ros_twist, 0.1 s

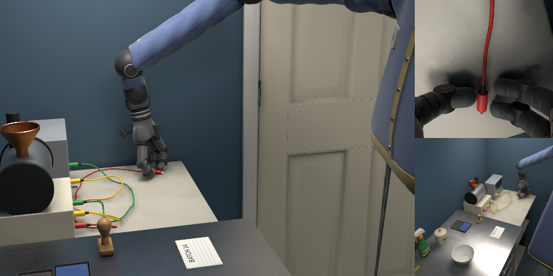R 696 -715 5, -19 6 -98, -30 -95 0, 17, tips 0 -20 158, 15 20 159, -15 18 160. Base. Camera 486 1128 710, 2 -95 -31, -100 -2 -1

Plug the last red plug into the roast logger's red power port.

twist: {linear: {x: 0.004, y: 0.003, z: 0.001}, angular: {x: 0.00, y: 0.00, z: 0.00}}
gripper: {position: 0.010}
thumb: {thumb_x: 0.000, thumb_y: 0.009, thumb_z: 0.000}
index: {index_x: 0.000, index_y: -0.014, index_z: 0.002}
middle: {middle_x: 0.000, middle_y: -0.014, middle_z: 0.000}
cmd_vel: {linear: {x: 0.000, y: 0.000}, angular: {z: 0.00}}
